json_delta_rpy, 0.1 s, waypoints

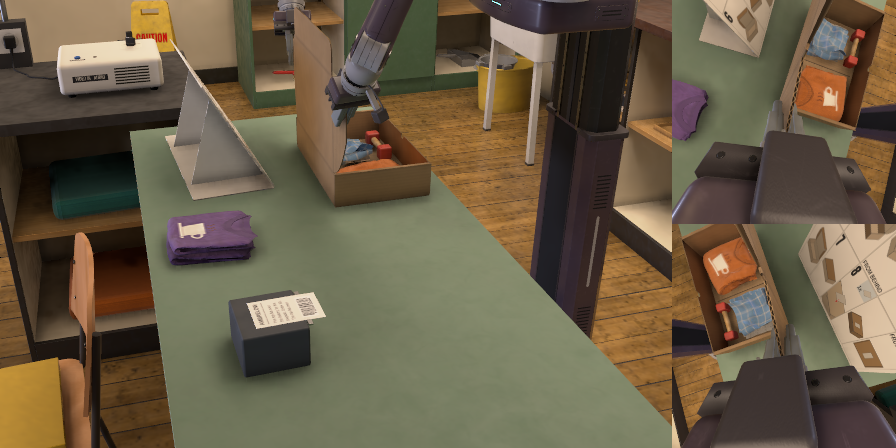R 560 -227 225, 8 61 -79, 99 -14 -1, 8. L 544 210 223, 12 -61 -79, -98 -20 0, 8. Base. Camera 910 1769 815, -20 -86 -47, -97 23 -1

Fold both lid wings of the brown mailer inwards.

{"right": {"position": {"x": -4.4, "y": 0.9, "z": 0.7}, "rotation": {"roll": 0.0, "pitch": 0.2, "yaw": -4.5}, "grip": 0.09}, "left": {"position": {"x": -4.2, "y": -1.1, "z": 0.7}, "rotation": {"roll": 0.0, "pitch": 0.1, "yaw": 4.6}, "grip": 0.09}, "base": {"forward": 0.0, "left": -0.4, "turn_left": 0.0}}
